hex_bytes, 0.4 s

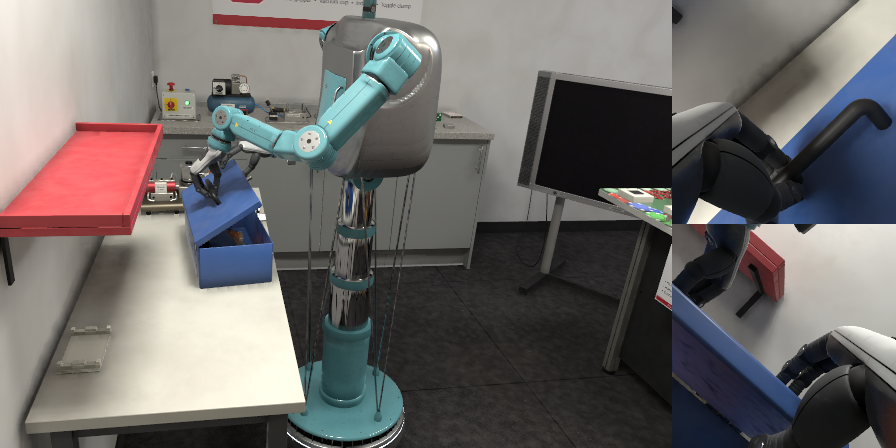R -293 543 1752, -60 76 -26, -70 -65 -29, 50, tips 15 14 124, 22 79 126, 4 79 125. L -317 558 1570, 27 96 8, 93 -28 26, 0, tips 15 -41 123, 20 -51 125, 5 -48 124. Base. Camera 768, 2 37 93, 100 -6 0

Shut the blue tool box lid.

8237356878BB89C71E7B5800800800800800800800800800800800800800800800FFF800800800800800800800800800800800800
